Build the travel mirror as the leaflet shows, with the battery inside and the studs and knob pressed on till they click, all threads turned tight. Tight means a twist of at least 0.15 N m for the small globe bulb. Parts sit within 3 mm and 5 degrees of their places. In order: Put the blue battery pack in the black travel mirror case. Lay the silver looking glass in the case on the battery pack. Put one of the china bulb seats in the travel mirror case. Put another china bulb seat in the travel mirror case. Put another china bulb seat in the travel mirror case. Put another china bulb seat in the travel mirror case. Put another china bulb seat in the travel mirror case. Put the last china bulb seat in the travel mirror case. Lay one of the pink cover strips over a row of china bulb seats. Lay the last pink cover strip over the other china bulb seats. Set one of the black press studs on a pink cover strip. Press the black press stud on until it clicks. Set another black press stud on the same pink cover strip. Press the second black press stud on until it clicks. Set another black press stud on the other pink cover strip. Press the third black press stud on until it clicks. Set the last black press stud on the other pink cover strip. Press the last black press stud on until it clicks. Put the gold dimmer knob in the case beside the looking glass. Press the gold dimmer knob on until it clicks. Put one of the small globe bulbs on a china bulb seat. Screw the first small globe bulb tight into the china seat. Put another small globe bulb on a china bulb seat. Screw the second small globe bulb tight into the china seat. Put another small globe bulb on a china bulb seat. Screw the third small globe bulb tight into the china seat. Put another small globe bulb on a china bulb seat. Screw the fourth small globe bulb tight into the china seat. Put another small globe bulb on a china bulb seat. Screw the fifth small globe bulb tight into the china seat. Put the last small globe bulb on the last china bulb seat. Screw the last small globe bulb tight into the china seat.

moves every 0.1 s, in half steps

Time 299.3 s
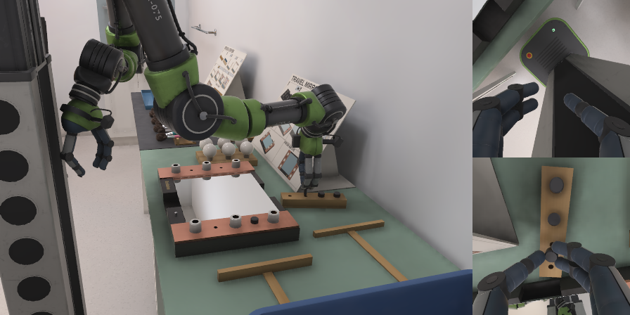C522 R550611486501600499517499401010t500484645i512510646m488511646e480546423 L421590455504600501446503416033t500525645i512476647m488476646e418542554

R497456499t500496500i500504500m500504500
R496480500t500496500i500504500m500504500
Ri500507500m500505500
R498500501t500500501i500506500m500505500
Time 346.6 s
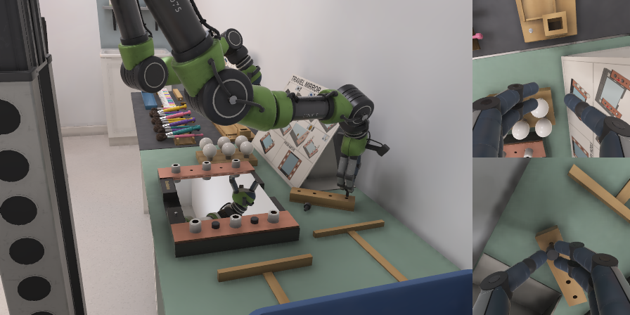C522 R577610484499600499444499417008t500486645i512513647m488510647e493540428 L513589591500600500600500504033t500525645i512476647m488476646e437549528

R487472505500498500500
R470450511500494500500
R439438525500488500500
R406442540500480500500
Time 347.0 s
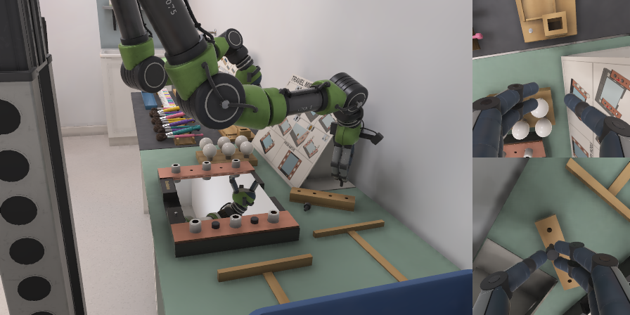C522 R571603487500600499448499415008t500486645i512513647m488510647e489542427 L513589591500600500600500504033t500525645i512476647m488476646e437549528

R375458554500472500500i500493497m500493497
R359476563500468500500t500508497i500492497
R349492565498464501500t500509497m500492497
R347498569500460500500
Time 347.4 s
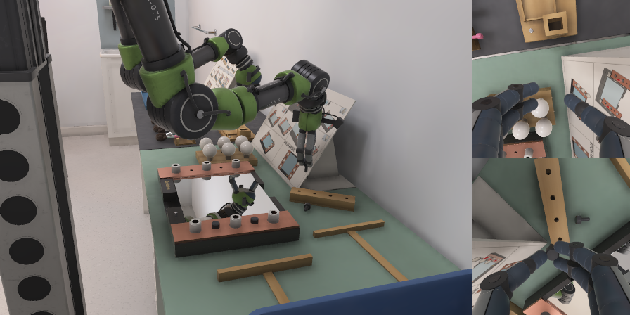C522 R547599498500600499465499406007t500486645i512512646m488509646e477547426 L512589591500600500600500504033t500525645i512476647m488476646e437549528

R346500567501458502500i500492497
R346500567501458502500m500493497
R346500567501460502500
R346502567501462502500
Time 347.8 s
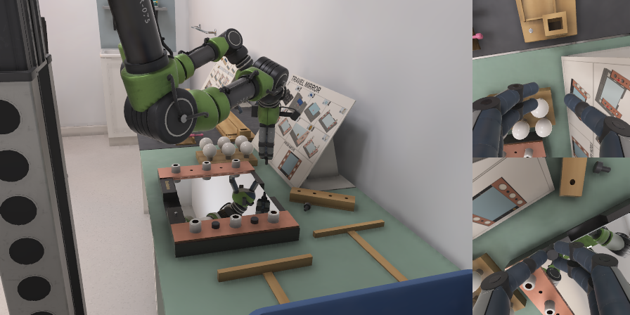C522 R521599509501600499489499401007t500486645i512512646m488509646e467549424 L513589591500600500600500504033t500525645i512476647m488476646e437549528

R355502564501466502500
R366506559501470502500
R385514549501476502500
R406524540501482502500
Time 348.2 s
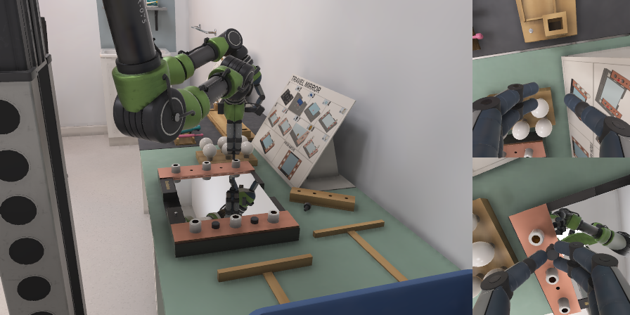C522 R499601520501600499506499400007t500486645i512512646m488509646e463549425 L513589591500600500600500504033t500525645i512476647m488476646e437549528

R434534525
R463538515501494502500
R482530505
hold
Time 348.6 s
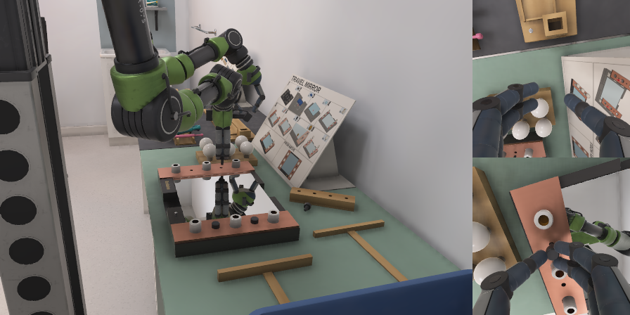C522 R493606522500600499510499400007t500486645i512512646m488509646e461549426 L513589591500600500600500504033t500525645i512476647m488476646e437549528

hold
hold
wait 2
R496500497499500498500
R496504497498500496500
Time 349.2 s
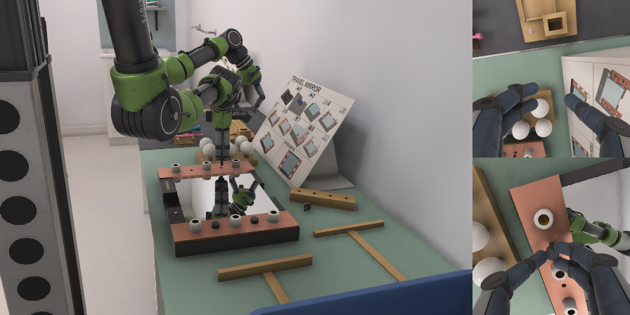C522 R492607522500600499510499400007t500486645i512512646m488509646e461549425 L513589591500600500600500504033t500525645i512476647m488476646e437549528

R496508497
R496510497
R498512496
R498512496
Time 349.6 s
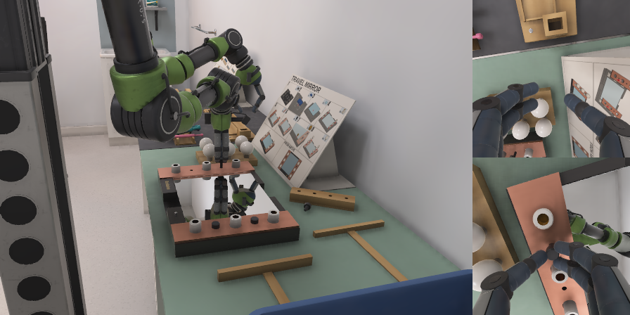C522 R492609522502600498510498401007t500486645i512512646m488509646e461549426 L513589591500600500600500504033t500525645i512476647m488476646e437549528

R501512497
R501512497
R501512497
R498514496
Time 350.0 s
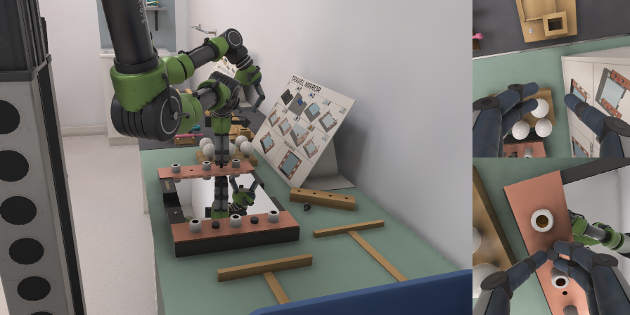C522 R492611522502600498510498401007t500486645i512512646m488509646e461549426 L513589591500600500600500504033t500525645i512476647m488476646e437549528

R498512496
R499510498
hold
hold
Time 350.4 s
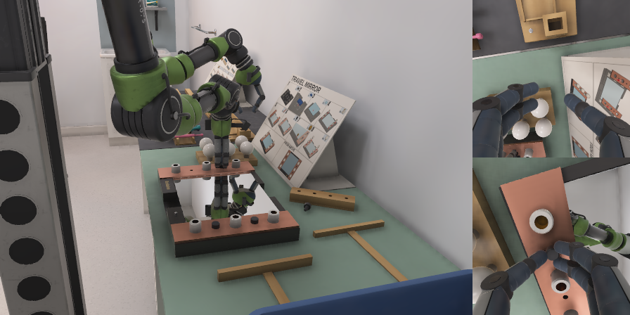C522 R492613522501600498510498401007t500486645i512512646m488509646e461549426 L513589591500600500600500504033t500525645i512476647m488476646e437549528

hold
Rt500506498i500493498m500495498
Rt500502499i500498499m500498499
Rt500499500i500501500m500501500
Rt500498500i500502500m500502500
Rt500497500i500503500m500503500
Rt500496500i500504500m500504500
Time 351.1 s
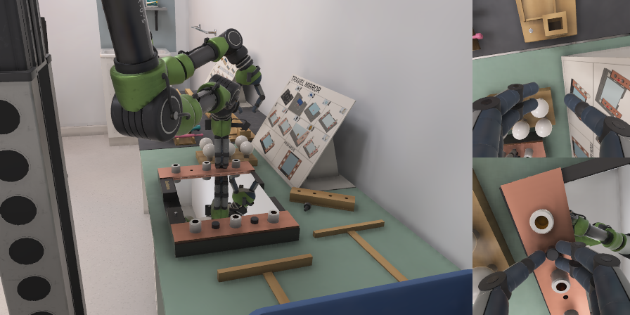C522 R492613522502600498510498400012t500484645i512514647m488512646e461549426 L513589591500600500600500504033t500525645i512476647m488476646e437549528

Rt500496500i500505500m500508500
Rm500508500
Ri500502500m500505500
hold
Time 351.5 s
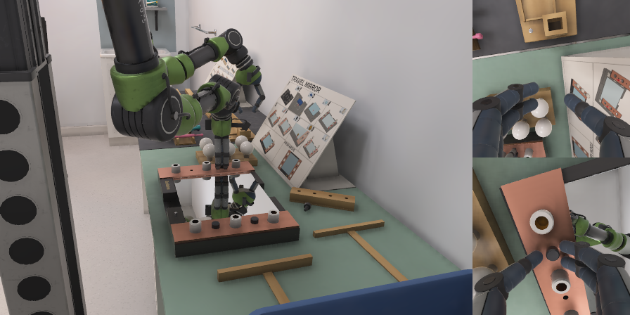C522 R492613522502600498510498400022t500480645i512519647m488520646e461549426 L513589591500600500600500504033t500525645i512476647m488476646e437549528

hold
R498490496
R498482496
R500478491
R501480484501500502500
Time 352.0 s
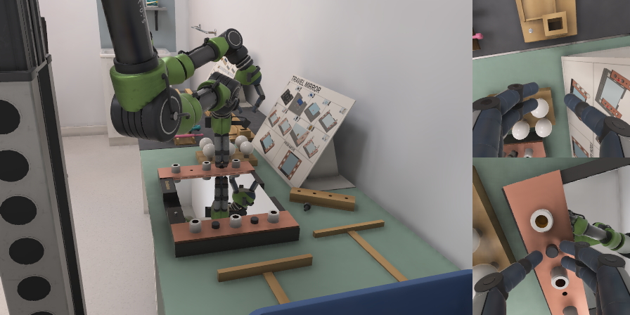C522 R492611522502600498510498400022t500480645i512519647m488520646e461549425 L513589591500600500600500504033t500525645i512476647m488476646e437549528

R503486471504500503500
R503494467
R501504472504500503500
R501512484
